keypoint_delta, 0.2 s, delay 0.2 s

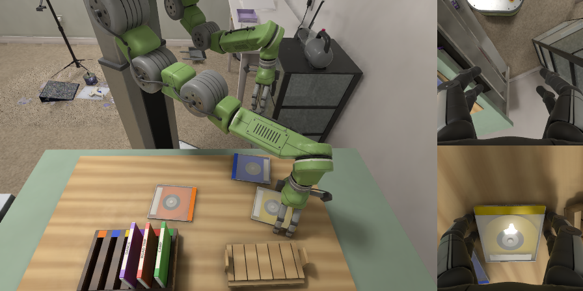R 227 644 317, 0 100 0, -27 0 -96, 126, tips 18 -72 147, 18 72 147, -18 72 147, -18 -72 147. L 206 561 758, 9 99 -4, 47 -1 88, 100, tips 18 59 147, 18 -58 147, -18 -59 147, -18 59 147. Base. Camera 662, 3 75 67, 100 -4 0

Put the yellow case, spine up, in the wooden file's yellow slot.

R500504500493499477506499523t500514500i500487500m500488500r500513500 L500500500501500505497500497t500500500i500500500m500500500r500500500 B500500500
